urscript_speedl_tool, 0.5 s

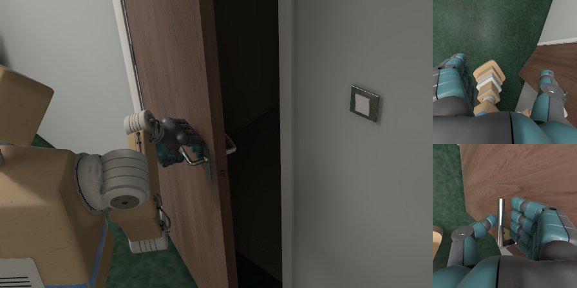R -195 1193 1497, 38 78 49, 74 -58 35, 29, tips 0 -31 180, 43 24 183, 14 24 183, -14 24 183, -43 24 183. L -828 792 1184, -9 96 26, 51 -18 84, 156, tips 0 97 180, 43 -93 183, 14 -93 183, -14 -93 183, -43 -93 183. Camera 2224, -5 62 79, 100 8 0

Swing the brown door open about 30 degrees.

speedl(in_tool([-0.019, 0.002, -0.055, 0.03, 0.08, -0.17]), a=5) # right
rq_move(196) # right
set_thumb([0.000, 0.008, 0.003]) # right
set_index([0.000, 0.004, 0.000]) # right
set_middle([0.000, 0.004, 0.000]) # right
set_ring([0.000, 0.004, 0.000]) # right
set_little([0.000, 0.004, 0.000]) # right
speedl(in_tool([0.000, 0.001, 0.001, 0.00, 0.00, 0.00]), a=5) # left
rq_move(0) # left
set_thumb([0.000, 0.000, 0.000]) # left
set_index([0.000, 0.000, 0.000]) # left
set_middle([0.000, 0.000, 0.000]) # left
set_ring([0.000, 0.000, 0.000]) # left
set_little([0.000, 0.000, 0.000]) # left
